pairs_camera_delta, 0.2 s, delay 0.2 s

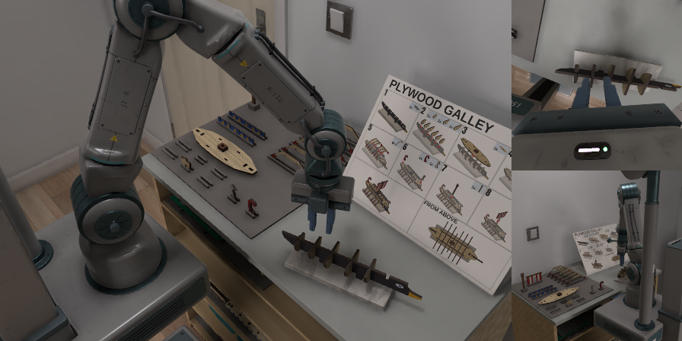R 131 109 985, 6 76 65, 95 15 -26, 22. Base. Camera 840, -5 -76 -65

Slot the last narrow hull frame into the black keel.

position x=-72 y=-40 z=+61 rotation rx=-0.9 ry=-11.0 rz=-9.0 | base forward=+0 left=+0 turn_left=+0.0
